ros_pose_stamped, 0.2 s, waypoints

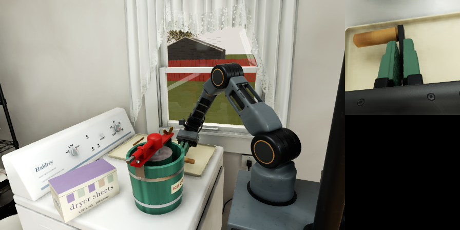R 450 -124 62, 4 86 -50, 100 -2 4, 7. Base. Camera 138 698 525, 38 -87 -31, -92 -39 -4
pose: {position: {x: 0.4495, y: -0.1242, z: 0.0622}, orientation: {x: -0.612, y: -0.614, z: -0.369, w: 0.334}}
gripper: {position: 0.0074}
base: {forward: 0.0000, left: 0.0000, turn_left: 0.000}

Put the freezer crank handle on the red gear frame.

pose: {position: {x: 0.4638, y: -0.1104, z: 0.1121}, orientation: {x: -0.542, y: -0.688, z: -0.393, w: 0.281}}
gripper: {position: 0.0000}
